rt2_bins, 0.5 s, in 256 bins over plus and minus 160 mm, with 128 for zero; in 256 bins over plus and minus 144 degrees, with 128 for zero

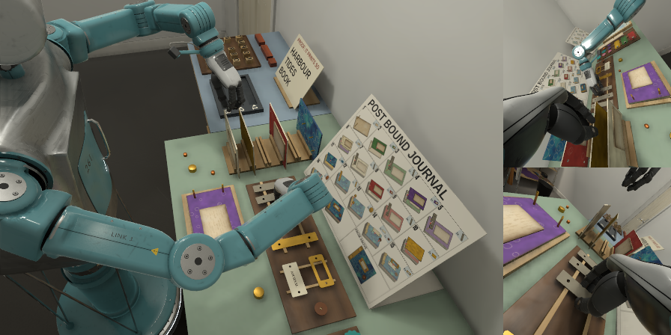R 586 -128 21, 0 0 -100, 0 100 0, 20, tips 15 29 124, 21 63 126, 4 64 125. L 493 111 208, 0 0 -100, -57 82 0, 6, tips 15 -36 125, 21 -57 125, 4 -57 125. Base. Camera 368 -622 781, 17 65 -74, 97 -25 1

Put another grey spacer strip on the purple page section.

0 110 131 170 128 128 128 241 128 128 128 128 128 128 128 128 128 128 128 128 128 128 128 239 128 128 128 128 128 128 128 128 128 128 128 128
